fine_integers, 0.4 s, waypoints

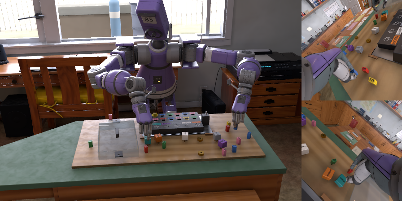R 685 -104 928, -2 0 -100, 98 22 -2, 15, tips 15 25 125, 15 68 126, 7 43 74, -10 40 66. L 603 312 912, 0 0 -100, -88 48 0, 1, tips 15 -33 124, 16 -56 125, 6 -44 71, -10 -40 63. Base. Camera 1890 -152 1633, -91 5 -41, 7 100 -2
68468,-10368,92833,-19595,-24402,214,1498,1489,2542,12460,1502,6770,12556,660,4310,7386,-984,4011,6596,60269,31158,91181,16069,-26947,15,118,1495,-3346,12394,1613,-5558,12518,635,-4371,7115,-996,-4032,6308,0,0,0

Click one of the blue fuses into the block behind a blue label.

71482,-10987,91660,-19243,-24786,82,1530,1481,2520,12461,1485,6747,12536,655,4305,7389,-985,3989,6563,58012,25082,96862,17425,-26118,46,0,1613,-4435,12071,1790,-4504,12126,637,-4380,6676,-995,-4085,5863,19,-14,2
